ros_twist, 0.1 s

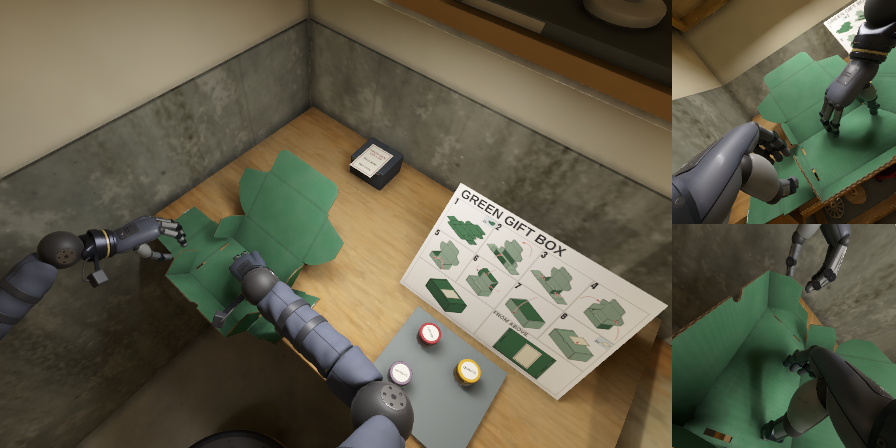R 532 113 867, 20 -7 -98, 39 92 2, 88, tips 15 -5 124, 21 99 125, 3 98 125, -13 99 122, -27 98 106. L 504 301 942, 28 -26 -92, -87 34 -36, 30, tips 15 -24 125, 21 -69 126, 4 -69 125, -12 -69 122, -28 -71 109. Base. Camera 242 -206 1714, 53 20 -83, 40 -92 3

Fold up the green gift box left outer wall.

right_twist: {linear: {x: 0.000, y: 0.000, z: 0.000}, angular: {x: 0.00, y: 0.00, z: 0.00}}
right_gripper: {position: 0.087}
right_thumb: {thumb_x: 0.000, thumb_y: 0.000, thumb_z: 0.000}
right_index: {index_x: 0.014, index_y: -0.001, index_z: 0.004}
right_middle: {middle_x: 0.000, middle_y: 0.000, middle_z: 0.000}
right_ring: {ring_x: 0.000, ring_y: 0.000, ring_z: 0.000}
right_little: {little_x: 0.000, little_y: 0.000, little_z: 0.000}
left_twist: {linear: {x: -0.139, y: 0.174, z: -0.029}, angular: {x: -0.25, y: -0.14, z: 0.18}}
left_gripper: {position: 0.034}
left_thumb: {thumb_x: -0.004, thumb_y: 0.025, thumb_z: -0.001}
left_index: {index_x: 0.000, index_y: -0.020, index_z: 0.000}
left_middle: {middle_x: 0.000, middle_y: -0.020, middle_z: 0.000}
left_ring: {ring_x: 0.000, ring_y: -0.030, ring_z: 0.000}
left_little: {little_x: 0.000, little_y: -0.030, little_z: 0.000}
cmd_vel: {linear: {x: 0.000, y: 0.000}, angular: {z: 0.00}}
